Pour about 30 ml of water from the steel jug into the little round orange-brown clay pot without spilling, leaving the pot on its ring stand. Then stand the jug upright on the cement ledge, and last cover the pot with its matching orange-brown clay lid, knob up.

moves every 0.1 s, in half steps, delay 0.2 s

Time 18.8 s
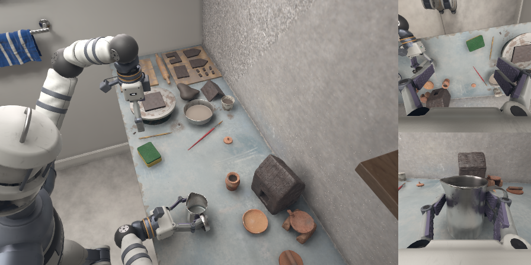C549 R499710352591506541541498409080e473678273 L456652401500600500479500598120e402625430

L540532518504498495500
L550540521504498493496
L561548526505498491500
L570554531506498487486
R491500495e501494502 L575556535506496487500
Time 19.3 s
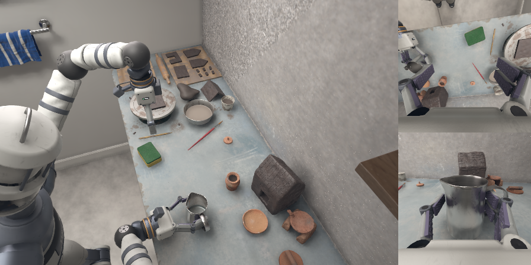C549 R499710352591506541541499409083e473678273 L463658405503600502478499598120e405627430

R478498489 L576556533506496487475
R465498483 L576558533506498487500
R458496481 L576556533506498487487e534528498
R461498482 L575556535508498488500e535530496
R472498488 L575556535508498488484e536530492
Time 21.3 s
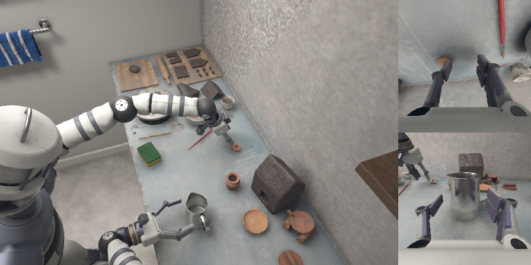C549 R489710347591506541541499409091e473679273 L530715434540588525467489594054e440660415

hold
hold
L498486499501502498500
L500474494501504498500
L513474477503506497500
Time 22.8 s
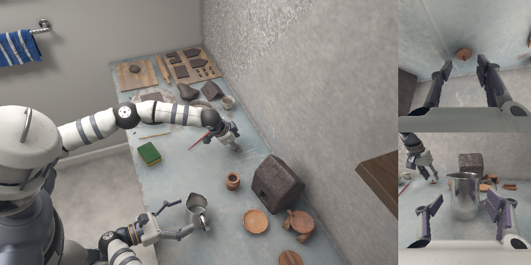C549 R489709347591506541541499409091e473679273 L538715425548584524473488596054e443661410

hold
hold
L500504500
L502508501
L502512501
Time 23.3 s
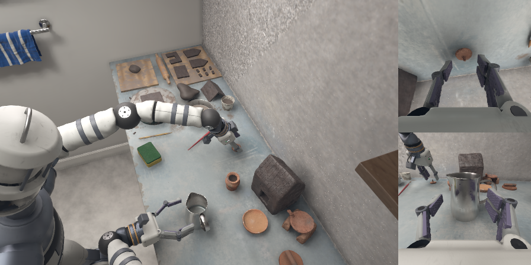C549 R489710347591506541541499409091e473679273 L538715425548584524473488596054e443661410

L502512499
L501512498
L500510500
L500508500
L500508500
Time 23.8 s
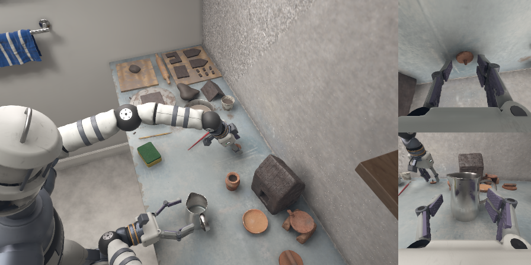C549 R489710347591506541541499409091e473679273 L538718425548584524473488596054e443663409

L500506500
L500506500
L500504500
L500506500
hold
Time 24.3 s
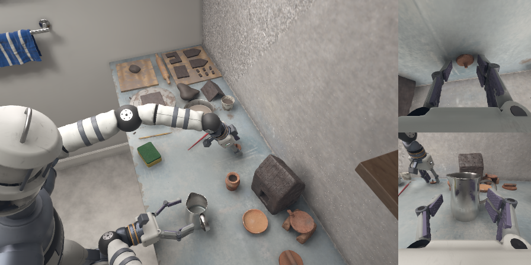C549 R489709347591506541541499409091e473679273 L538720425548584524473488596054e444664409

L500500500
hold
hold
hold
hold
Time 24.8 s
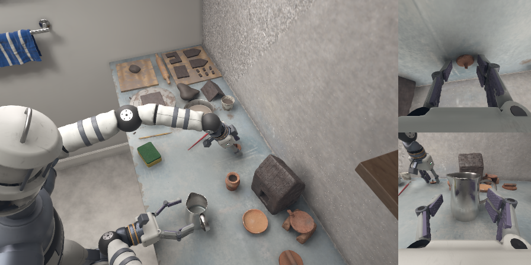C549 R489710347591506541541499409091e473679273 L538720425548584524473488596053e444664409

hold
hold
L500498500
hold
hold
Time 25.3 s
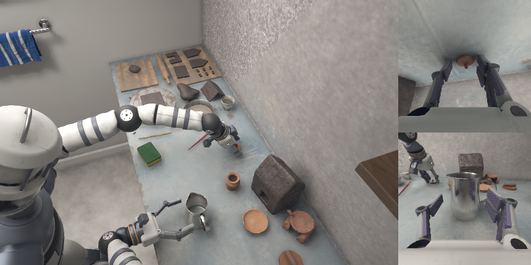C549 R489709347591506541541499409091e473679273 L538720425548584524473488596053e444664409

hold
L504500501
L506500502502500501480
hold
L500500500500500500500
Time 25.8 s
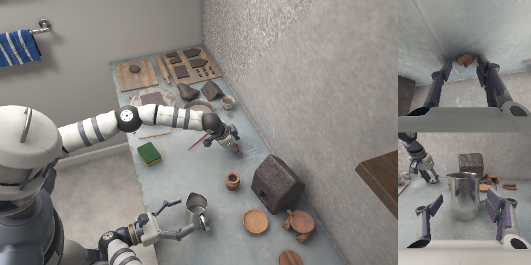C549 R489709347591506541541499409091e473679273 L539720425548584524473488596053e444664409

hold
hold
hold
hold
hold
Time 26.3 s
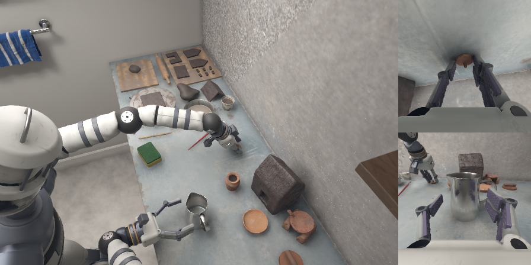C549 R489709347591506541541499409091e473679273 L539720425548584525473487595037e444665408

L501490498
L499476496
L496462484
L495452475
L492446458
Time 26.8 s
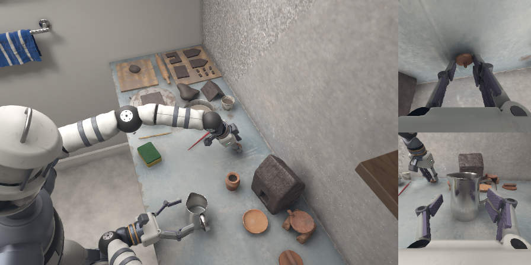C549 R489710347591506541541499409091e473679273 L539717424548584525473487596037e444663408

L487444438
L484448426
L484458422
L484468414e498468479
L482478413e501476477
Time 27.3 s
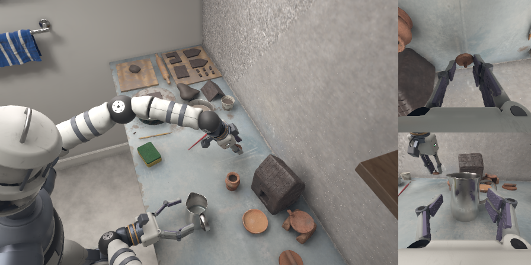C549 R489709347591506541541499409091e473679273 L536704412548584525473487595037e442652407

L483488416e502480473
L484498420e505486470
L487504431
L489512447
L493514467
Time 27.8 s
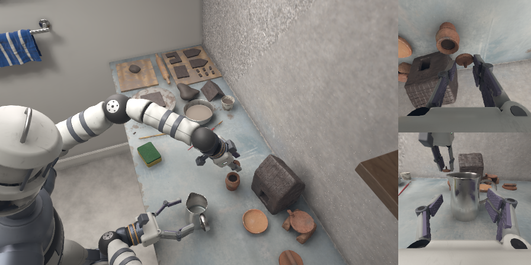C549 R489710347591506541541499409091e473679273 L532699388548584525473487595037e442645400

L497512482
L498506491
hold
hold
L500502500
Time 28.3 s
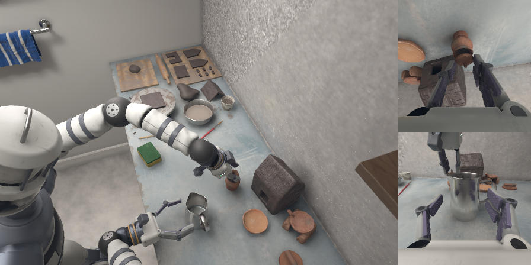C549 R489709347591506541541499409091e473679273 L530701381548584525473487595037e443644397

hold
L500500500
hold
hold
hold
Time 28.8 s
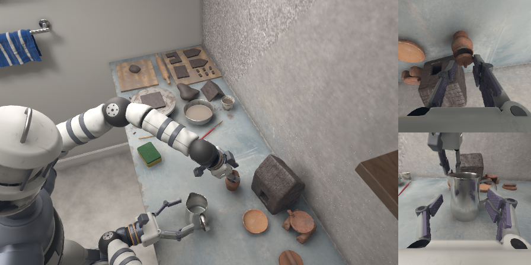C549 R489710347591506541541499409091e473679273 L530702381548584525473487596037e443644397

L502504501
L504510501
L502512501
L502508501
L500504500
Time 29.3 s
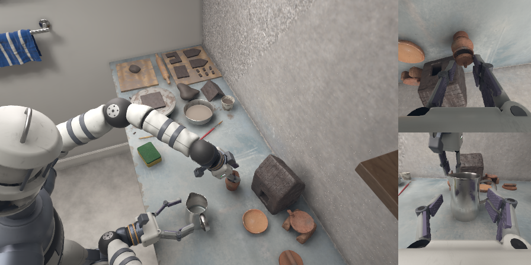C549 R489710347591506541541499409091e473679273 L531703381548584525473487595037e443645397

L500504500
hold
hold
hold
L501502498
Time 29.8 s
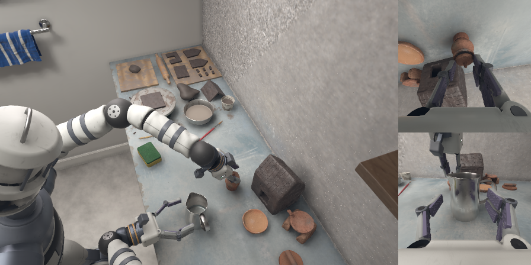C549 R489710347591506541541499409091e473679273 L531704381548584525473487596037e443646397

L499504498
L498504499
hold
hold
hold
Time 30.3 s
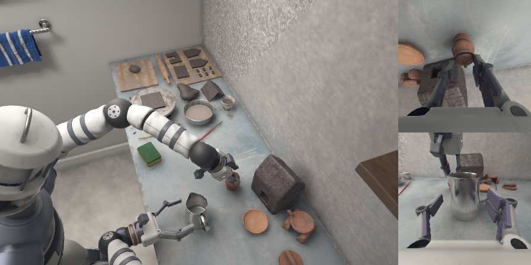C549 R489710347591506541541499409091e473679273 L531705381548584525473487595037e443646397

L500500500500500500517
hold
hold
hold
hold
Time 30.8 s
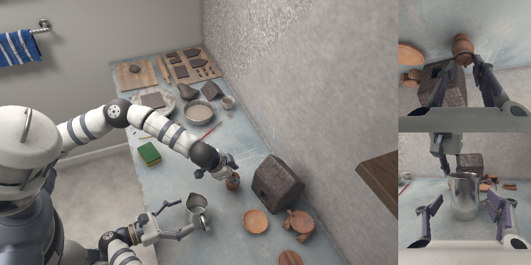C549 R489710347591506541541499409091e473679273 L531705381548584525473488596037e443646397

hold
hold
hold
L498494499
L494482498
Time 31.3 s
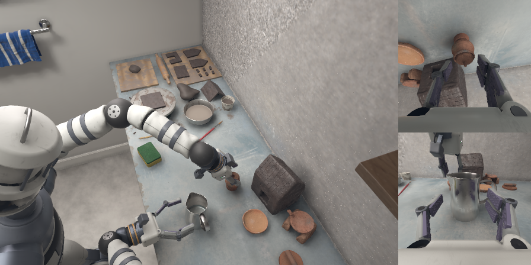C549 R489710347591506541541499409091e473679273 L531705381548584525473488596054e443646397

L487466496
L475454493
L460446488e478462517
L444444483
L440452484
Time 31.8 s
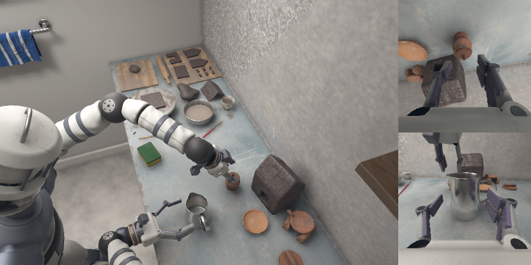C549 R489709347591506541541499409091e473679273 L528698380548584524473488596054e441641398

L446464486
L461480491
hold
L496500499
hold
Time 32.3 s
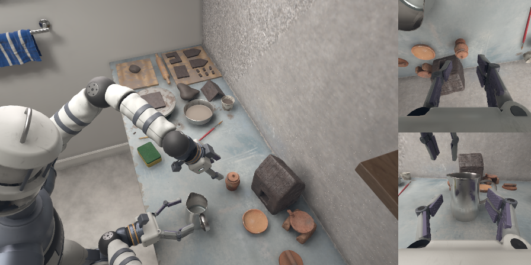C549 R489709347591506541542499409091e473679273 L514687377549584525473488596054e433630403

hold
R489498495
R475498486
R462498474
R457498468
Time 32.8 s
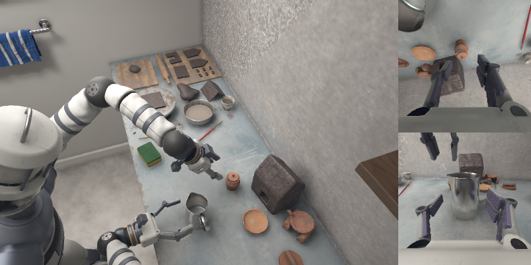C549 R487709346591506541542499409091e473679273 L514687377548584524473488596054e433630403

R463498470
R474498476e496526486
R488498486e497526482
hold
hold
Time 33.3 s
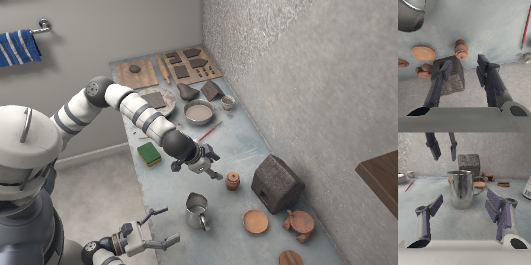C549 R478709339591506542542499409091e472683272 L514687377548584524473488596054e433630403

R500500500
hold
hold
hold
hold
